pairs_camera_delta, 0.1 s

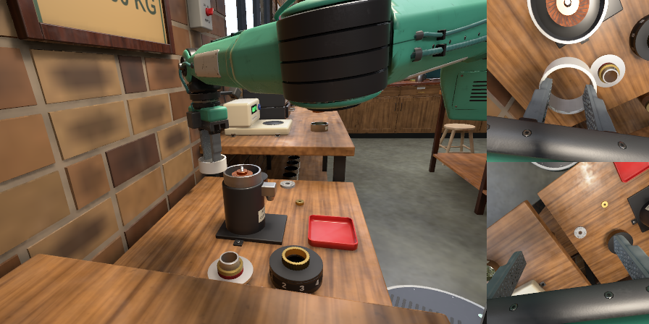R 292 -333 821, 7 95 31, -61 29 -74, 110. L -76 -13 640, 7 94 32, 56 23 -80, 39. Camera 429, -6 -95 -32

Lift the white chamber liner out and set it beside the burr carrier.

R: position x=+0 y=+0 z=+1 rotation rx=+0.0 ry=+0.0 rz=+0.1 | L: position x=-29 y=+35 z=-19 rotation rx=-0.1 ry=-0.1 rz=+0.2 grip=+3
